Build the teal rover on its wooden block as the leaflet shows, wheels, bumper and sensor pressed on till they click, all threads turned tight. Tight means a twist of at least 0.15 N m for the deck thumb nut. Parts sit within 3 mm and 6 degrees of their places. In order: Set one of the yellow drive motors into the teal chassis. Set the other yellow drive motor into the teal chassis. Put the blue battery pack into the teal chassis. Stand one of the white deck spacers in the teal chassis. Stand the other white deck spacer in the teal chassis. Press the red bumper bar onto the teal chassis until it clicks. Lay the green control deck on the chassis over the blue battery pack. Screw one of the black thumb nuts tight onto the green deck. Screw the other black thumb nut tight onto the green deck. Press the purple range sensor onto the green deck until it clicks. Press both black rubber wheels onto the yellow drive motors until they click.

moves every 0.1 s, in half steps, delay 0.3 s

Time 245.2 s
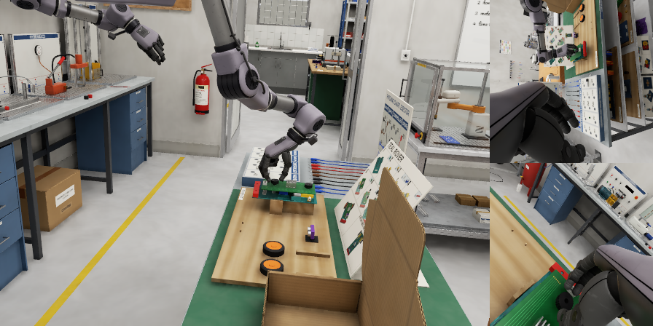C518 R529618576500600501402500481028t515525624i522568625m505568625r489540566l473538560e495536542 L412539683538576552428489569024t515473624i522434625m505433625r489460566l473462559e309485641

Rt500502500i500497500m500497500
Rt500505500i500495500m500495500
R500502500t500508500i500495500m500495500
Rt500499500i499495500m500495500
Ri500499500m500498500
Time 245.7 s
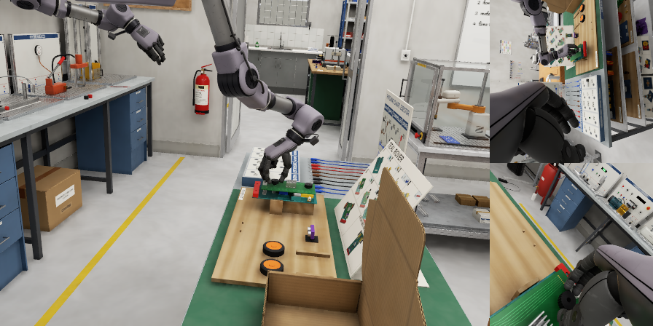C518 R529619576500600500403500476025t515526624i522567625m505566625r489540566l473538560e495536543 L412539683538577552428489569024t515473624i522434625m505433625r489460566l473462559e309485641

Rt501506499i500496499m500498499l500500499
Rt502515497i500495498m500496498r500500497l500500497
Rt502520495i499492497m500494497
Rt502518495m500493497r500500497l500500497
Ri499490497m500492497r500500497l500500498
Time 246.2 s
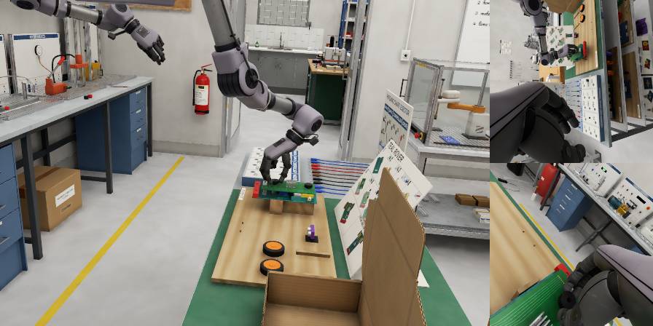C518 R529619576500600500403500476021t515527624i522563626m505562625r489540566l473538560e495536543 L412539683538577552428489569024t515473624i522434625m505433625r489460566l473462559e309485641

Rl500500498
Rr500500497l500500498
hold
R498500501500510500500r500501497l500501498
R498500501500538500500
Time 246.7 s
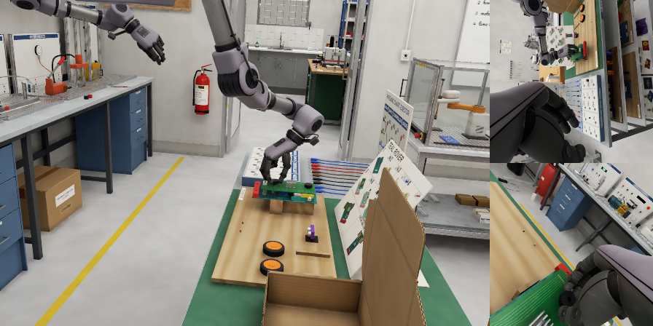C518 R529619576500600500403500476018t515529624i522563625m505562625r489540561l473538555e495536543 L412539683538577552428489569024t515473624i522434625m505433625r489460566l473462559e309485641

R498500501502562499500
R500500500502572499500t501518494m500493497r500501498l500501498
R499500498501574502500
R500500500501576502500
R498500501503572500500
